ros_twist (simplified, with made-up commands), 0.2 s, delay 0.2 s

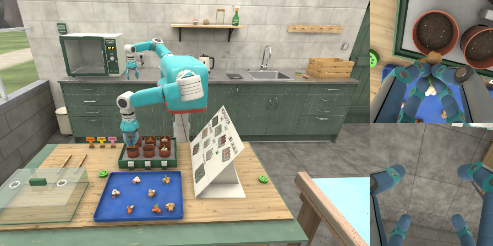R 326 -394 246, 0 -1 -100, 64 77 0, 80, tips 0 -46 123, 46 0 123, 0 47 123, -47 0 123. L 350 467 145, 0 0 -100, -63 -77 0, 5, tips 0 9 123, 10 0 124, 0 -9 123, -9 0 124. Base. Camera 306 1380 692, -21 -87 -45, -97 22 2

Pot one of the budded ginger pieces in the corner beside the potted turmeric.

right_twist: {linear: {x: 0.000, y: 0.000, z: 0.000}, angular: {x: 0.00, y: 0.00, z: 0.00}}
right_gripper: {position: 0.080}
right_thumb: {thumb_x: 0.000, thumb_y: 0.000, thumb_z: 0.000}
right_index: {index_x: 0.000, index_y: 0.000, index_z: 0.000}
right_middle: {middle_x: 0.000, middle_y: 0.000, middle_z: 0.000}
right_ring: {ring_x: 0.000, ring_y: 0.000, ring_z: 0.000}
left_twist: {linear: {x: -0.034, y: -0.231, z: -0.033}, angular: {x: 0.00, y: 0.00, z: 0.00}}
left_gripper: {position: 0.000}
left_thumb: {thumb_x: 0.000, thumb_y: 0.000, thumb_z: 0.000}
left_index: {index_x: 0.000, index_y: 0.000, index_z: 0.000}
left_middle: {middle_x: 0.005, middle_y: -0.002, middle_z: 0.004}
left_ring: {ring_x: 0.000, ring_y: 0.000, ring_z: 0.000}
cmd_vel: {linear: {x: 0.000, y: 0.000}, angular: {z: 0.00}}
